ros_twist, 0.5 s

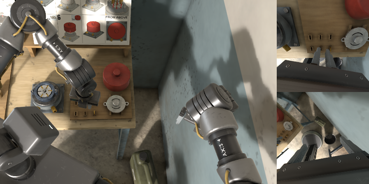R 402 -374 341, 0 0 -100, 0 -100 0, 110. L 397 42 64, 0 0 -100, 26 -96 0, 17. Camera 18 -257 1210, 43 11 -90, 44 -89 10

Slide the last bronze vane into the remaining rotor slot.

right_twist: {linear: {x: 0.000, y: 0.000, z: 0.000}, angular: {x: 0.00, y: 0.00, z: 0.00}}
right_gripper: {position: 0.110}
left_twist: {linear: {x: 0.007, y: -0.061, z: -0.025}, angular: {x: 0.00, y: -0.01, z: 0.46}}
left_gripper: {position: 0.017}
